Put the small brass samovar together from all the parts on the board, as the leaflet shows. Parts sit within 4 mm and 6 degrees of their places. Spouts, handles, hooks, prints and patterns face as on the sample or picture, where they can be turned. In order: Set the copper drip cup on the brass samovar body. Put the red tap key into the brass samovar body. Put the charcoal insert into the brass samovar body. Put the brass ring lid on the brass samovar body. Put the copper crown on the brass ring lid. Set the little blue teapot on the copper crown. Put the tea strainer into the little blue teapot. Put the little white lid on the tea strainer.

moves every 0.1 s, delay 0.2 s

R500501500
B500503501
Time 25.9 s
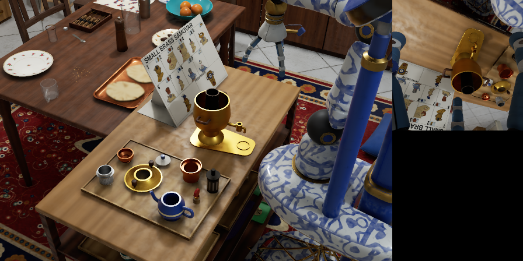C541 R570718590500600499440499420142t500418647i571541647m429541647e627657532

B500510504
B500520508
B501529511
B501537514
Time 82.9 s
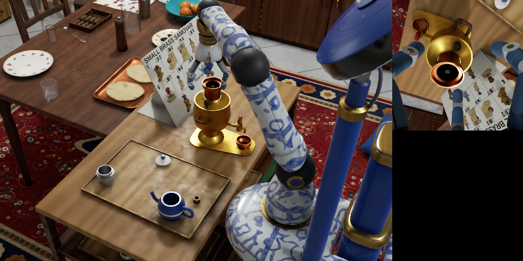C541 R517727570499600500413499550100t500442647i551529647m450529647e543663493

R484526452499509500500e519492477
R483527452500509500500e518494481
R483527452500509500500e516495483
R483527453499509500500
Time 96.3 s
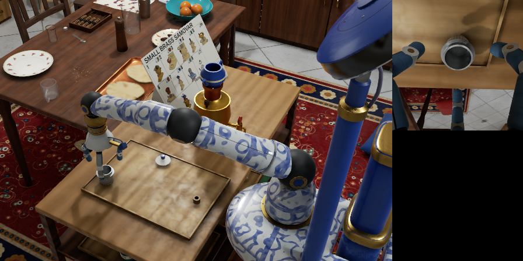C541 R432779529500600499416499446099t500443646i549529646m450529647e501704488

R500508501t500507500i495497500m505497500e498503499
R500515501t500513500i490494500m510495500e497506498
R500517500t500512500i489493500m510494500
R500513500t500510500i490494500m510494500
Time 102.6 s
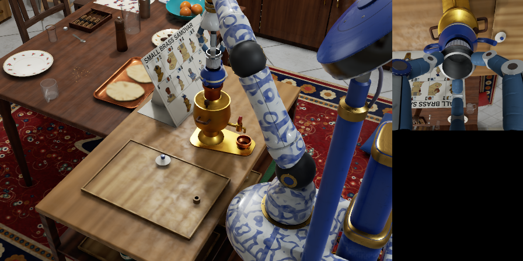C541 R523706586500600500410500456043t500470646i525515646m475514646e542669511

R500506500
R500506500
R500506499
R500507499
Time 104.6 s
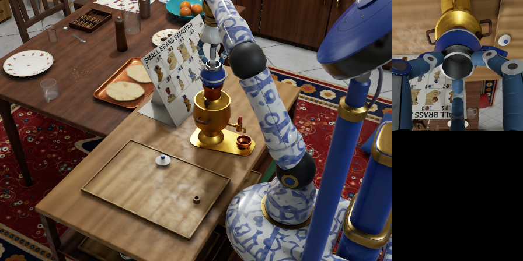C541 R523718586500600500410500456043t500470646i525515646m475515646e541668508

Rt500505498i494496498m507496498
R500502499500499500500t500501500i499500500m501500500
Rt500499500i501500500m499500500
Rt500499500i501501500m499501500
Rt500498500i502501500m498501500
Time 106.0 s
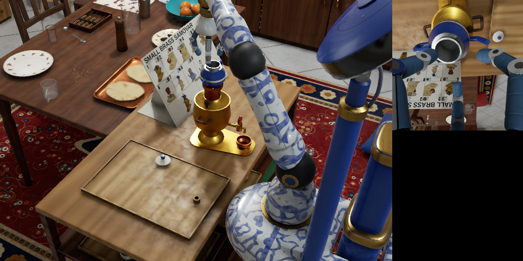C541 R517708582500600500410501456061t500461646i533519646m467519647e540667507

R464527470499498501500
R465530471500498501500
R467533473e491502482
R469537475500498500500e489504485
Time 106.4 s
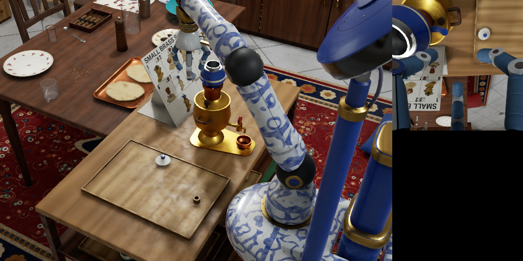C541 R502716569501600500412500453061t500461646i534519646m467519647e538666498

R472541477e489505487
R476543479500498501500e489505489
R479546483500498501500
R483549486499498501500
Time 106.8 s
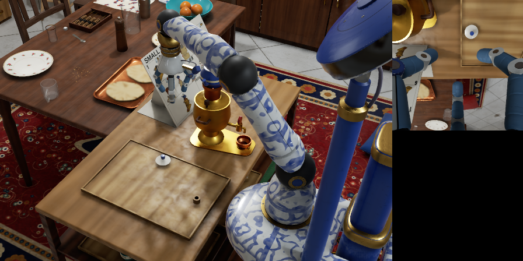C541 R487733557501600500413501451061t500461646i534519646m467519647e532669490

R487551489499498501500
R491553492500498500500
R495553495500498500500e484512499
R497553498500498501500e484514500
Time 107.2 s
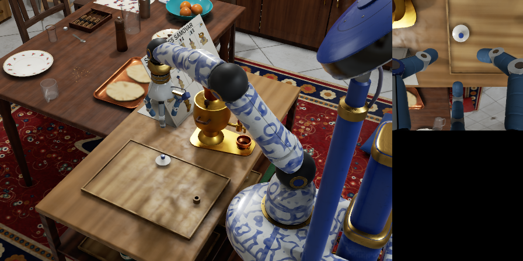C541 R481754552500600499414500448062t500461646i534519646m467519647e526673489

R499551499
R501547500500499501500
R501536500500499500500
R500524500
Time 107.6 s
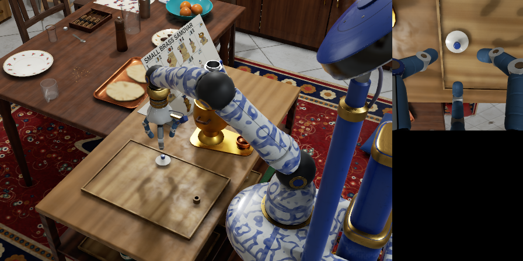C541 R479773551500600499415499447062t500461646i534519646m467519647e520678490

R500512500
hold
hold
hold
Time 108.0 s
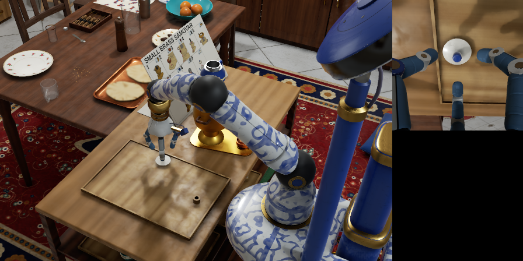C541 R480784551500600499416500446062t500461646i534519646m467519647e516682492

hold
R500506500t500502500i498499500m502498500
R500512500t500508500i493496500m507496500
R500516501t500512500i490494500m510494500
R500515501t500512500i490494500m510494500
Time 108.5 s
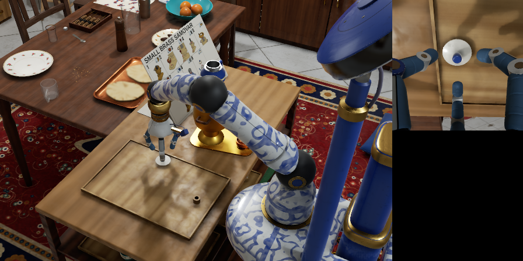C541 R479786551500600499416499446056t500464646i531518646m469518647e516683493

R501513500t500501500i498499500m502499500
R501510499t500505499i493496498m507496498
R500506500t500504500i496498500m503498500
Rt500503499i497498499m504498499
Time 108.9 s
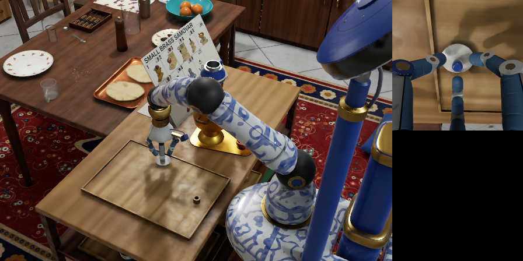C541 R480791551500600499416500446039t500472646i524514646m476514647e514685494

Rt500506498i493496497m508496497
Rt500500501i500500501m501500500
Rt500503499i496498499m503498499
Rt500501501i500500502m500500502
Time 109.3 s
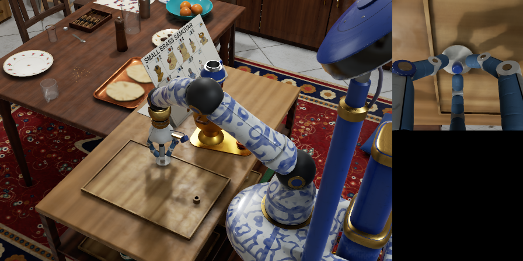C541 R480792551500600499416499446025t500479645i517510644m483510645e514685494

Rt500507501i495497501m505497502
Rt500509501i492496501m507496501
Rt500502500i499499500m501499500
Rt500505498i493496497m507496497
Rt500508495i489494493m511493493
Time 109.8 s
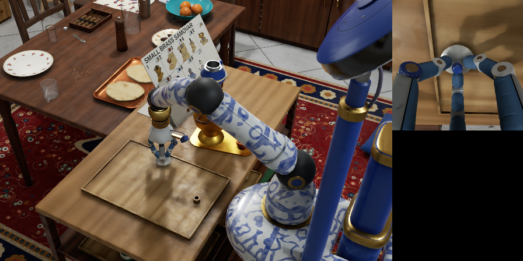C541 R480792551500600499416499446014t500485647i513507647m487507647e514685494

Rt500510495i487492492m513492492
R500499500i488493493m512493493e501497495
R500493500
R500485500
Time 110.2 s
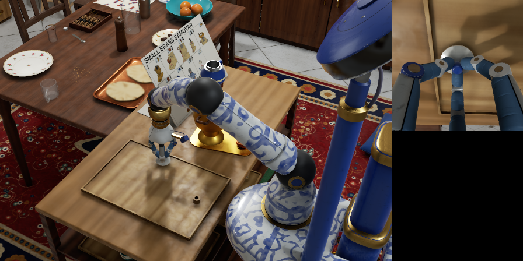C541 R480792551500600499416499446011t500486645i511506645m489506645e514685494

R501471501
R502458502
R503450502500499500500e520479491
R505446504
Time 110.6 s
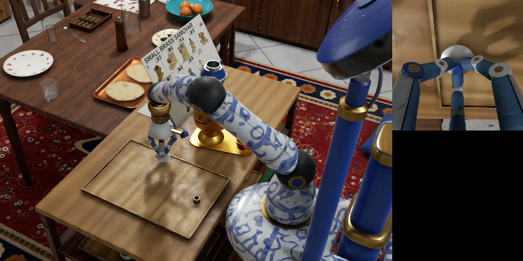C541 R480782551500600499416499446010t500486645i511506645m489506645e518680492

R507445506
R510445508
R512446510500499500500
R514447512e518488503
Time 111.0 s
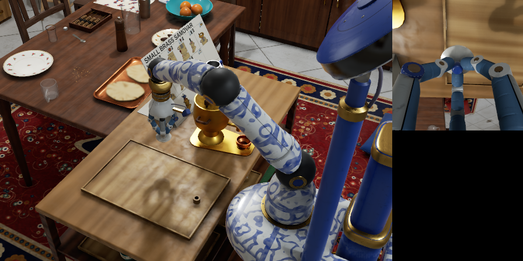C541 R481762552499600499416499445010t500486645i511506645m489506645e525674490

R518449514500499499500e515491505
R520451516e514492508
R524453520e513493512
R527456523499499500500e511496515
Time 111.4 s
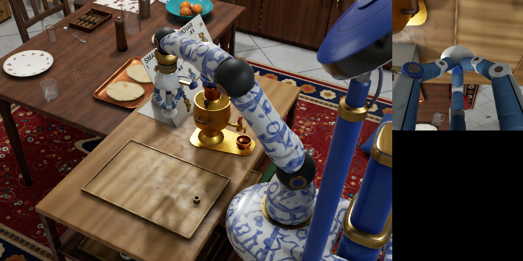C541 R487739557499600499417499444010t500486645i511506645m489506645e533668491

R530460525e509498517
R532462526500499500500e508500519
R533463527
R534465527500499499500
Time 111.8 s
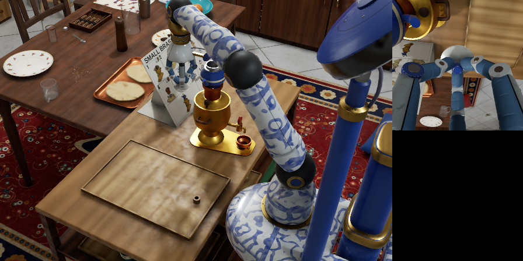C541 R499719567499600499418499443010t500486645i511506645m489506645e538666496

R535470528
R534477528499499500500
R530493524500499500500
R523509519500499500500
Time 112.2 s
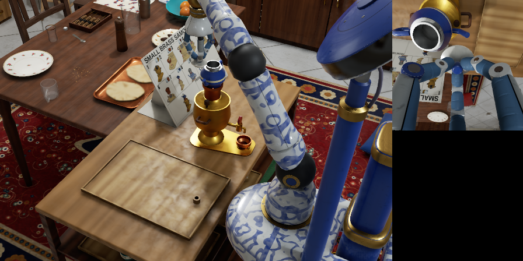C541 R515702580499600499418499442010t500486645i511506645m489506645e542668510

R513518510
R506520505
R501514501
hold
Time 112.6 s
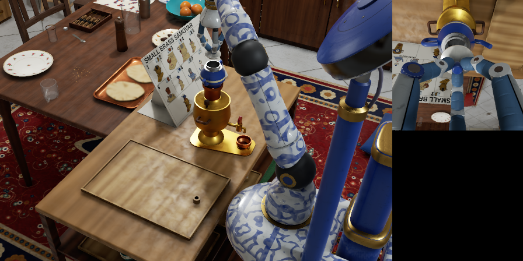C541 R523704586499600499419498441010t500486645i511506645m489506645e543669513

hold
hold
R500502499
R500504499501500500500
R500506499
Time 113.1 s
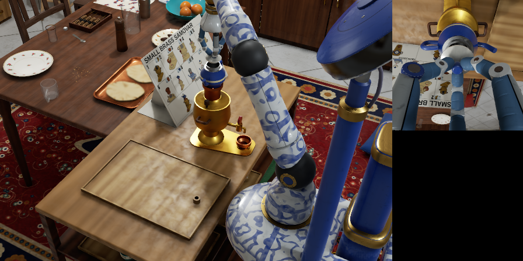C541 R523708587499600499419499441010t500486645i511506645m489506645e543668512

R501507499
R501507500
R500507500
R500507500e497501498
